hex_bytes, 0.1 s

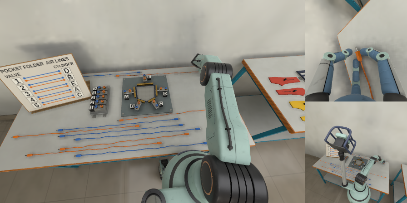R 458 731 733, 59 71 38, -60 70 -38, 24, tips 0 -19 147, 18 10 147, -18 10 147. Base. Head -5 60. Camera 1551, 0 87 50, 100 0 0

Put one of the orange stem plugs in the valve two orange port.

80180B80C800800800ECC800800800800800800800800800800800800800800
